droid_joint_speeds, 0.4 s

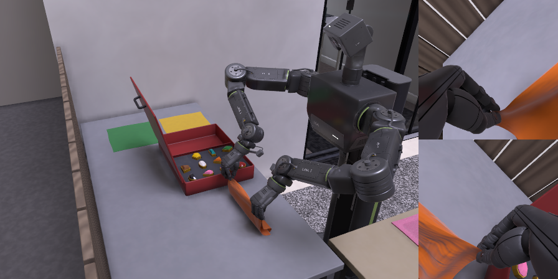R joints 97 35 -121 121 40 -67 103, 481 -98 97, 0 -1 -100, 100 0 0, 0, tips 11 31 106, 17 41 105, 4 44 106, -11 38 102, -23 40 92. L joints 92 44 -115 123 37 -68 96, 481 131 96, 0 0 -100, -100 0 0, 0, tips 12 -29 104, 17 -39 104, 4 -38 105, -11 -38 102, -23 -40 92. Torso joints 726. Base. Camera 978 946 951, -31 -80 -51, -93 37 -2

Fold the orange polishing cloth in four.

[-0.16, -0.13, -0.03, -0.44, -0.05, 0.26, -0.10, 1.00, 0.000, 0.000, 0.000, 0.000, 0.000, 0.000, 0.000, 0.000, 0.000, 0.000, 0.000, 0.000, 0.000, 0.000, 0.000, -0.16, -0.16, -0.02, -0.45, -0.05, 0.27, -0.08, 1.00, 0.000, 0.000, 0.000, 0.000, 0.000, 0.000, 0.000, 0.000, 0.000, 0.000, 0.000, 0.000, 0.000, 0.000, 0.000, 0.005, 0.000, 0.000, 0.000]
